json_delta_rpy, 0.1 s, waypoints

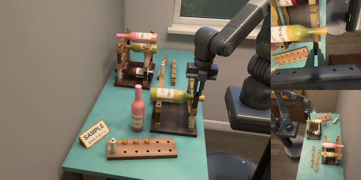R 348 163 226, 0 0 -100, -100 -5 0, 9. Base. Camera 452 985 757, 15 -82 -55, -98 -19 1

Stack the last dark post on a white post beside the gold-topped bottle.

{"arm": {"position": {"x": 0.0, "y": 0.0, "z": -10.0}, "rotation": {"roll": -0.2, "pitch": 0.3, "yaw": -0.1}, "grip": 0.00}, "base": {"forward": 0.2, "left": 0.0, "turn_left": 0.0}}
